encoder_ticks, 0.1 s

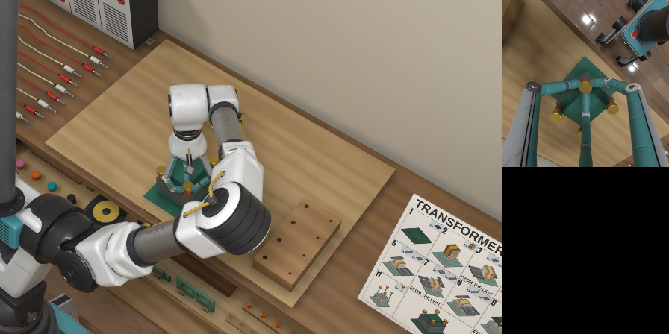R joints -2 136 30 123 -50 71 123, 423 -186 925, 0 0 -100, -23 97 0, 19, tips 0 -16 198, 14 9 199, -13 9 198. Torso joints 162. Base. Camera -334 -824 2343, 51 31 -80, 60 -80 6
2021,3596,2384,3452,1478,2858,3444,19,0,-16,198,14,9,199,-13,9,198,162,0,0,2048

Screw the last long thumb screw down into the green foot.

2022,3599,2380,3452,1478,2855,3542,5,0,-13,197,9,6,197,-9,6,197,163,0,0,2048
